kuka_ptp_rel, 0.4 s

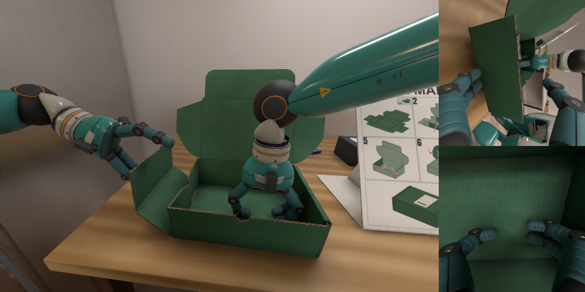R joints 90 32 -94 86 -94 67 -17, 454 -41 2, 0 0 -100, 0 -100 0, 43, tips 0 -31 129, 12 29 130, -12 29 130. L joints 33 55 -23 93 -65 66 -81, 459 178 114, 8 -87 -49, -16 -50 85, 104, tips 0 62 146, 12 -59 147, -12 -60 147. Torso joints 480. Base. Head 8 23. Camera 198 13 271, 91 13 -39, 14 -99 0

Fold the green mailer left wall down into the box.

R: GRIP(51.1)
R: SET_index({index_x 0.0, index_y -1.1, index_z -0.5})
L: PTP_REL {A1 -2.24, A2 -2.33, A3 -0.62, A4 -5.68, A5 -0.04, A6 0.89, A7 -7.23}
L: GRIP(105.8)
L: SET_middle({middle_x 0.0, middle_y -1.2, middle_z 0.1})
